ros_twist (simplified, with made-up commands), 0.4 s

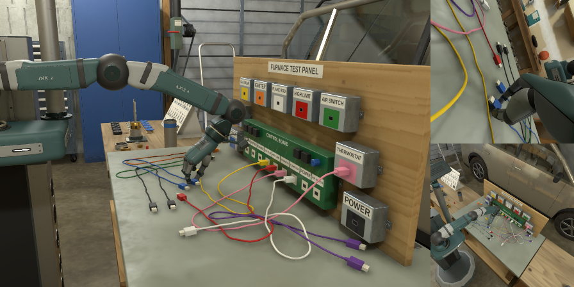R 107 552 16, -35 -10 -93, 36 -93 -4, 4, tips 15 33 124, 16 61 125, 6 44 68. Base. Camera 1149 284 395, -92 30 -24, 31 95 0

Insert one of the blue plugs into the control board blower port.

twist: {linear: {x: 0.000, y: 0.001, z: 0.049}, angular: {x: 0.20, y: 0.21, z: 0.27}}
gripper: {position: 0.000}
thumb: {thumb_x: 0.000, thumb_y: 0.000, thumb_z: 0.000}
index: {index_x: 0.000, index_y: 0.000, index_z: 0.000}
middle: {middle_x: 0.000, middle_y: 0.000, middle_z: -0.008}
cmd_vel: {linear: {x: 0.000, y: 0.000}, angular: {z: 0.000}}
